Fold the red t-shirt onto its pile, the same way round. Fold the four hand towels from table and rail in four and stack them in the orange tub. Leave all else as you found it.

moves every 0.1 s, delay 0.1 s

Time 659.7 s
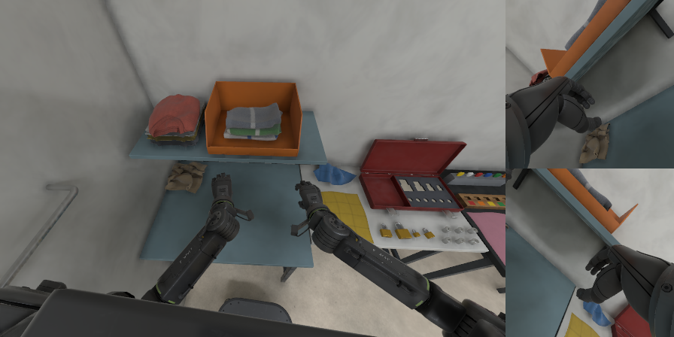C550 R542639334496587550492450586036t512515604i518564605m503564605r489564602l477566592e604609242 L479638343492581558511559420025t512479604i517442605m503442605r489441602l477439592e436627241 E507550

hold
R499500499
R499503499e502502503 L499503498e499504500
R499510498e502508503 L499510498e499511500
R500518499e502517502 L499518499e500519500
R500526499e500524500 L499526499e500525500
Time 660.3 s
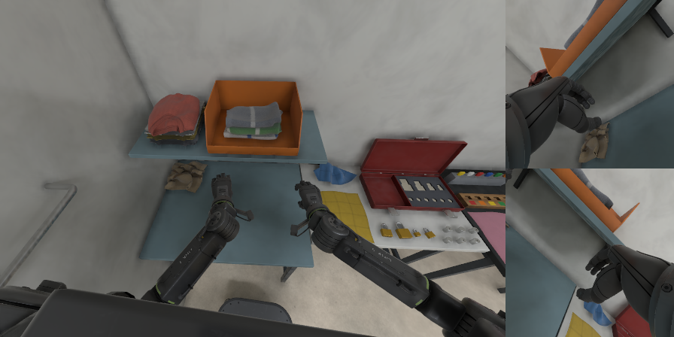C550 R542640334496587550492450586036t512515604i518564605m503564605r489564602l477566592e604608243 L479638343492581558511559420025t512479604i517442605m503442605r489441602l477439592e436627241 E507550

R500532499e499529499 L500532499e501528499
R499533499e499530499 L500533499e500529499
R499530499e499530499 L500531499e500529500
R499528499e500529500 L499529499e500529500
R499528499e500529500 L499529499e500529500
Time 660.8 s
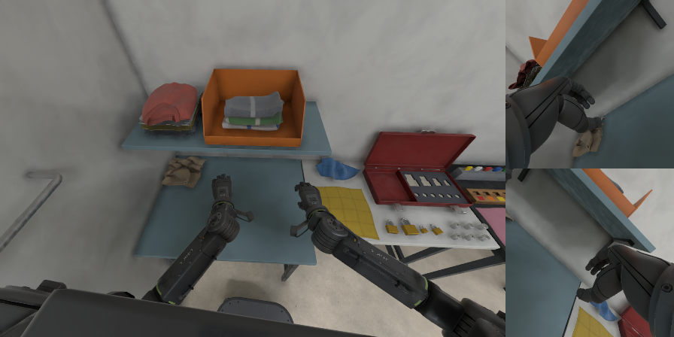C550 R542641334496587550492450586036t512515604i518564605m503564605r489564602l477566592e604609243 L479640343492581558511559420025t512479604i517442605m503442605r489441602l477439592e436627241 E507550

R499529499e500529500 L499529499e500529500
R500528499e500529500 L499528499e500529501
R500528499e500529500 L500528499e500529501
R500527499e500528500 L500527499e500529501
R499523499e501527501 L500523499e500528501
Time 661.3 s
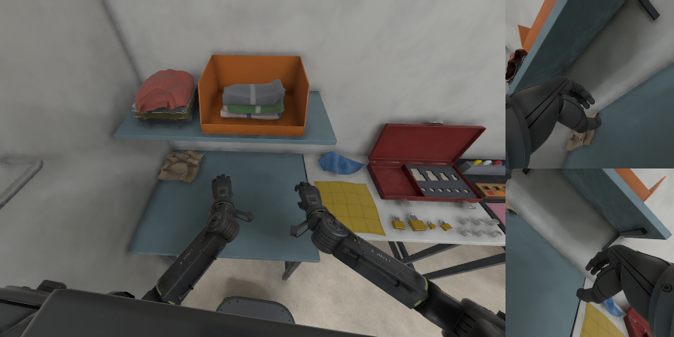C550 R542641334496587550492450586036t512515604i518564605m503564605r489564602l477566592e604609243 L479640343492581558511559420025t512479604i517442605m503442605r489441602l477439592e436627241 E507550

R499516499e502521502 L499516499e500524502
Re502513502
hold
hold
hold
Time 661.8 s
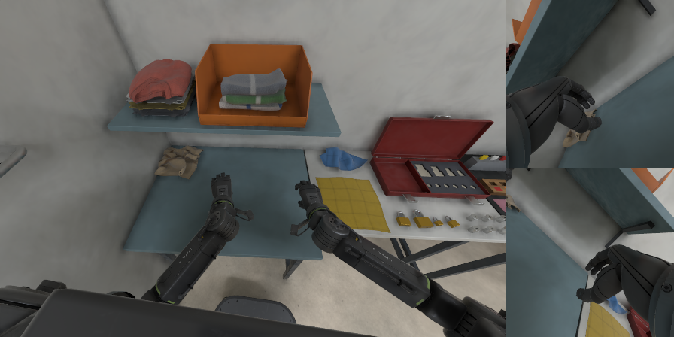C550 R542639334496587550492450586036t512515604i518564605m503564605r489564602l477566592e604608243 L479638343492581558511559420025t512479604i517442605m503442605r489441602l477439592e436627241 E507550

L494503504499499500500
L487505509498498499500
L476508516496496499500
L468510521495495499500
L462512524494493499500
L460512525493493498500
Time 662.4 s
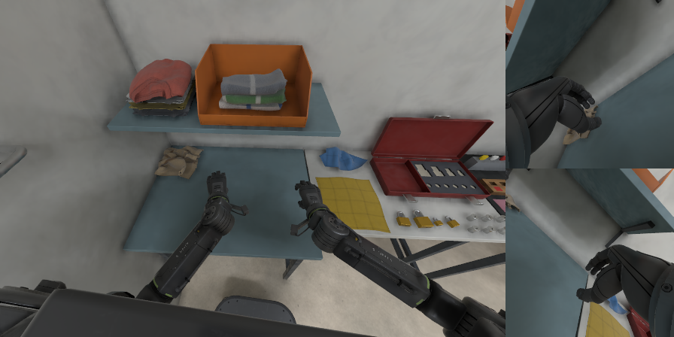C550 R542639334496587550492450586036t512515604i518564605m503564605r489564602l477566592e604608243 L471641348490583554515555418025t512479604i517442605m503442605r489441602l477439592e434626245 E507550

R500500499 L460512525493493498500e488495521
L461511524493493499500e487494521
L471508517
hold
hold
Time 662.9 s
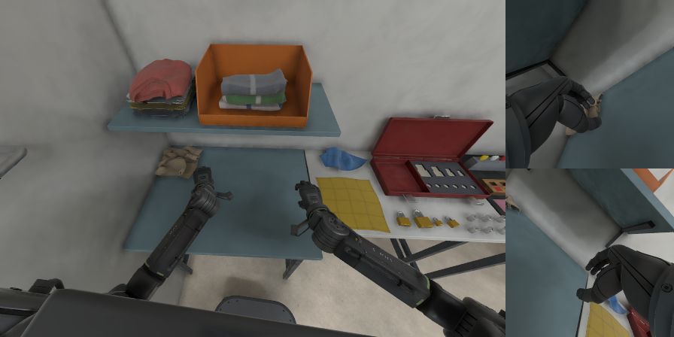C550 R542639334496587550492450586036t512515604i518564605m503564605r489564602l477566592e605608243 L457646357487588546523548415025t512479604i517442605m503442605r489441602l477439592e430625252 E507550

hold
hold
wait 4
L500500500
hold
hold
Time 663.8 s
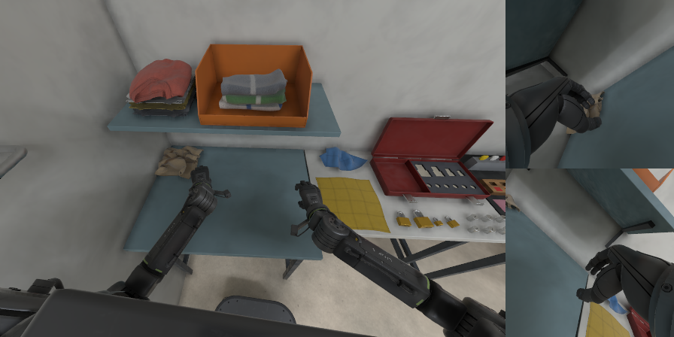C550 R542639334496587550492450586036t512515604i518564605m503564605r489564602l477566592e605608243 L456646358487588546523547415025t512479604i517442605m503442605r489441602l477439592e430625252 E507550

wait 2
L487502506498498499500
L474505513495496498500
L463508520494495497500
L459510522493495497500
L457510523493495497500
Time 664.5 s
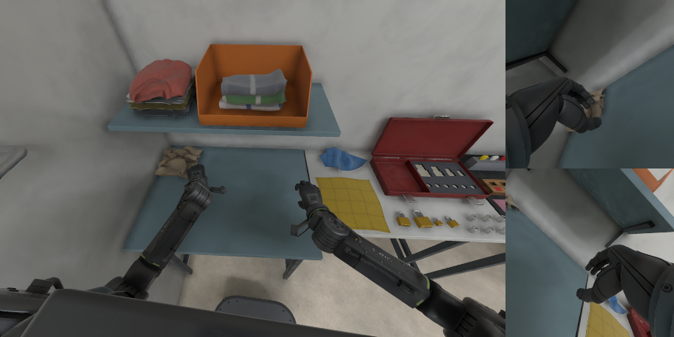C550 R542639334496587550492450586036t512515604i518564605m503564605r489564602l477566592e604608243 L450648361487590542527544414025t512479604i517442605m503442605r489441602l477439592e428624255 E507550

L459510522493495498500
L464508519495495498500
L471506515496496498500
L481504509497497499500
hold
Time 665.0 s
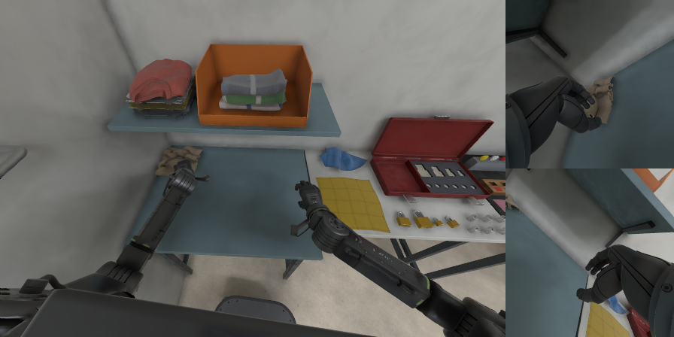C550 R542639333496587550492450586036t512515604i518564605m503564605r489564602l477566592e605608243 L435652370488594533534535413025t512479604i517442605m503442605r489441602l477439592e424620262 E507550

hold
hold
hold
L496500505499500499500
L491501512497500499500r500501500
L485504521494500498500
